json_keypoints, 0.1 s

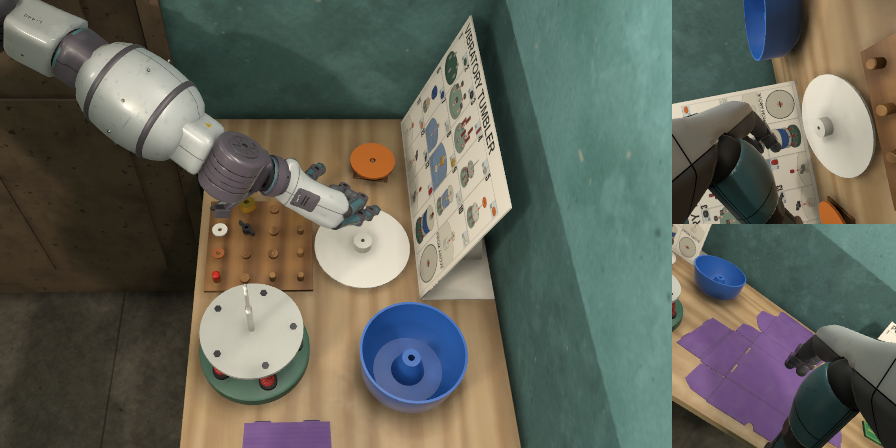R 563 -149 207, 0 -1 -100, 100 0 0, 119, tips 21 -14 152, 30 130 154, 6 130 154. L 865 457 120, 49 66 -56, -73 66 14, 70, tips 21 3 154, 22 -120 155, 9 -54 93. Base. Camera 756 -258 1098, 7 55 -83, 100 -8 3
{"right": {"points": [562.9, -147.9, 327.0, 493.4, -148.3, 207.0, 632.4, -148.9, 206.9], "thumb": [21.4, -13.6, 151.9], "index": [29.9, 129.6, 153.6], "middle": [5.8, 130.3, 154.5]}, "left": {"points": [806.3, 377.1, 187.4, 832.5, 486.8, 126.4, 898.5, 426.9, 113.6], "thumb": [21.3, 3.4, 153.6], "index": [21.7, -119.8, 155.1], "middle": [8.6, -54.3, 92.9]}, "base": [0.0, 0.0, 0.000]}

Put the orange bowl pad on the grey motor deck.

{"right": {"points": [563.2, -147.8, 327.1, 493.6, -148.3, 207.1, 632.6, -148.9, 207.0], "thumb": [21.2, -13.5, 151.9], "index": [30.0, 129.5, 153.6], "middle": [5.7, 130.2, 154.5]}, "left": {"points": [824.3, 429.2, 162.4, 857.0, 535.7, 99.0, 921.3, 473.2, 91.1], "thumb": [21.3, 3.5, 153.5], "index": [21.8, -119.9, 155.0], "middle": [8.5, -54.0, 92.7]}, "base": [0.0, 0.2, 0.000]}
